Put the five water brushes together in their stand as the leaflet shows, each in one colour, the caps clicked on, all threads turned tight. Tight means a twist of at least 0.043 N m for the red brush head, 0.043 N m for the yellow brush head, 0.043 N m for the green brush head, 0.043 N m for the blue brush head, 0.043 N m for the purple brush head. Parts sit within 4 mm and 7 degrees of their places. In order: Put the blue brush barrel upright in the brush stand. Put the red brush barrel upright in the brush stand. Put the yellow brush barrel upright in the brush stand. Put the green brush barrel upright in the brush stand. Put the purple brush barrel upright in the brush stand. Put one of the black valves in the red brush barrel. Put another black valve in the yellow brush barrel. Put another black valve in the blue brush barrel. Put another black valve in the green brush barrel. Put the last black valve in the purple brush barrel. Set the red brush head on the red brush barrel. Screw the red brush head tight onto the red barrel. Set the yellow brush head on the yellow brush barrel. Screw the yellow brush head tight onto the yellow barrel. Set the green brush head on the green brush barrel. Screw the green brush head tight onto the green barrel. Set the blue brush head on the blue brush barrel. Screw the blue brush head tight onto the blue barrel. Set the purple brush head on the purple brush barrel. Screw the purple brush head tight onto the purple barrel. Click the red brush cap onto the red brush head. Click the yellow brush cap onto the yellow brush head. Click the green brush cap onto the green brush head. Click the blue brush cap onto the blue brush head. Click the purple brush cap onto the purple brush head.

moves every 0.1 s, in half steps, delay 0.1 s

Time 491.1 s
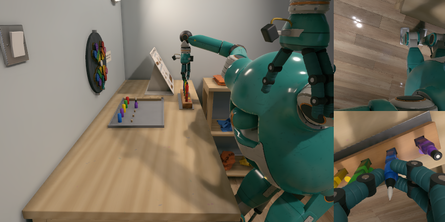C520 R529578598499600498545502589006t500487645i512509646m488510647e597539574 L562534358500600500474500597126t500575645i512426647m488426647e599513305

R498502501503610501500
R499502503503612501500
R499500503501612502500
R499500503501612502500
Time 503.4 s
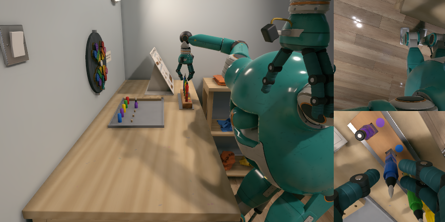C520 R529579599499600502582502443023t500480645i512519646m488520646e598534574 L562534358500600500474500597126t500575645i512426647m488426647e600513305

R500464500
R500448500
R489440493498486501500
R474440481497464499500
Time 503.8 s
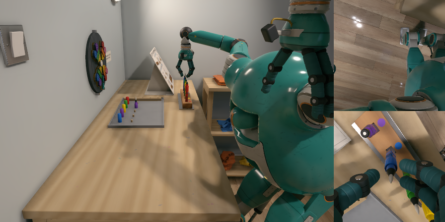C520 R529572599499600502582502443023t500480645i512520646m488520647e597532573 L562534358500600500474500597126t500575645i512426647m488426647e600513305

R458456472499448498500
R448480465499442498500
R445500464499440498500
R447510464499442498500
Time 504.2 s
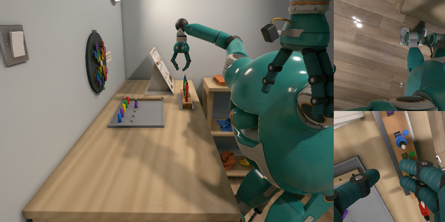C520 R521562594499600501596501474023t500480645i512520646m488520647e589528575 L562534358500600500474500597126t500575645i512426647m488426647e600513305

R449516465500442500500
R452518466500442500500
R455518469499442498500
R458520470499442498500
